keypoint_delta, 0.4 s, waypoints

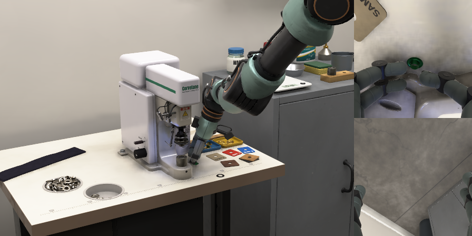R 877 550 1423, 0 100 0, -96 0 29, 126, tips 0 -75 146, 12 74 147, -12 74 147. L 32 633 1628, -35 92 14, -15 9 -98, 14, tips 0 16 130, 12 -15 131, -12 -15 131. Camera 646, -1 30 96, 100 2 0

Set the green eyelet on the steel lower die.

R500500500500501500500500500 L500507500501499505500499496t500500499i500500500m500500500
